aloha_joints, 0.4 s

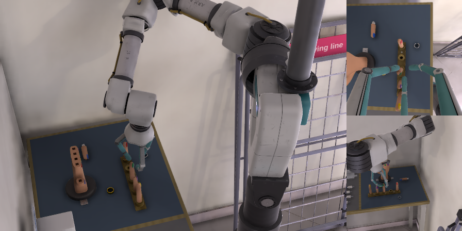R joints 98 41 -125 121 -111 73 95, 380 -192 99, 13 -21 -97, -98 14 -16, 30, tips 0 -21 199, 18 11 200, -18 11 200. Torso joints 455. Base. Camera 184 956 1357, 5 -73 -68, -100 -7 0
[1.703, 0.710, -2.176, 2.118, -1.938, 1.280, 1.649, 0.17, 0.000, -0.021, 0.199, 0.018, 0.011, 0.200, -0.018, 0.011, 0.200, 0.455, 0.000, 0.000, 0.000]

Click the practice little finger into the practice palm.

[1.646, 0.777, -2.151, 2.051, -1.911, 1.197, 1.700, 0.17, 0.000, -0.021, 0.199, 0.019, 0.011, 0.200, -0.019, 0.011, 0.200, 0.455, 0.000, 0.000, 0.000]
